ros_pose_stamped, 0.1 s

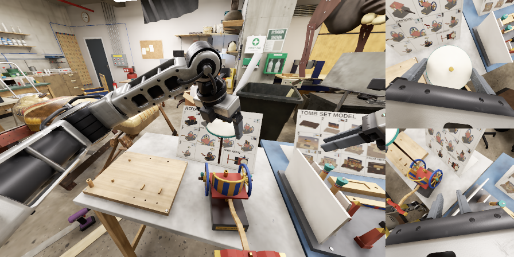R 480 -287 286, 37 49 -79, 79 -61 0, 32. L 490 -4 299, 39 -28 -88, -59 -81 0, 100. Base. Camera 129 18 490, 86 17 -49, 20 -98 0
right_pose: {position: {x: 0.4798, y: -0.2874, z: 0.2859}, orientation: {x: -0.847, y: -0.419, z: -0.292, w: 0.144}}
right_gripper: {position: 0.0322}
left_pose: {position: {x: 0.4900, y: -0.0042, z: 0.2989}, orientation: {x: 0.920, y: -0.302, z: 0.236, w: 0.077}}
left_gripper: {position: 0.1003}
base: {forward: 0.0000, left: 0.0000, turn_left: 0.000}

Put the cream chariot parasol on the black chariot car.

right_pose: {position: {x: 0.4797, y: -0.2874, z: 0.2860}, orientation: {x: -0.847, y: -0.419, z: -0.293, w: 0.144}}
left_pose: {position: {x: 0.4941, y: -0.0327, z: 0.2809}, orientation: {x: 0.912, y: -0.330, z: 0.230, w: 0.086}}
left_gripper: {position: 0.0904}
